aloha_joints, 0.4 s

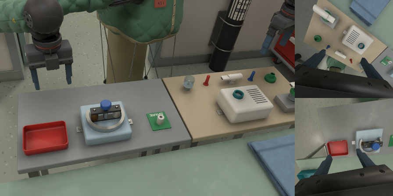R joints -57 83 83 107 94 -115 25, 505 -732 202, 0 0 -100, 22 98 0, 76. L joints 109 25 -88 96 108 -98 72, 742 -21 252, 0 0 -100, 0 -100 0, 110. Torso joints 506. Camera 1117 -940 752, -53 50 -68, 60 79 12
[1.898, 0.444, -1.528, 1.669, 1.882, -1.716, 1.256, 1.00, -0.999, 1.455, 1.452, 1.875, 1.645, -2.015, 0.429, 0.69, 0.506]

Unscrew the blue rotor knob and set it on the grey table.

[1.899, 0.443, -1.528, 1.669, 1.882, -1.717, 1.256, 1.00, -0.977, 1.514, 1.375, 1.933, 1.685, -1.951, 1.279, 0.44, 0.507]
